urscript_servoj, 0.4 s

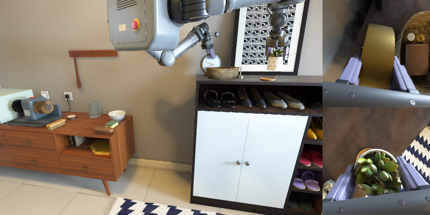R joints 101 52 -97 78 -75 -6 -57, 642 -410 534, 38 -6 -92, -14 -99 0, 74. L joints 45 -19 -12 79 17 -106 142, 645 -7 535, 29 -28 -91, -69 -72 0, 48. Torso joints 495. Base. Camera -555 -634 573, 69 66 -31, 69 -72 -1
servoj([1.7710, 0.9076, -1.6919, 1.3539, -1.3074, -0.1072, -0.9954]) # right
rq_move(54) # right
servoj([0.7932, -0.3344, -0.2023, 1.3794, 0.2913, -1.8433, 2.4767]) # left
rq_move(124) # left
set_torso([0.495])
set_base([0.000, 0.000, 0.0000])

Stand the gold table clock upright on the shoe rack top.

servoj([1.7185, 0.8278, -1.6951, 1.3047, -1.2633, -0.1295, -0.9657]) # right
rq_move(81) # right
servoj([0.7911, -0.3340, -0.2023, 1.3793, 0.2918, -1.8428, 2.4766]) # left
rq_move(151) # left
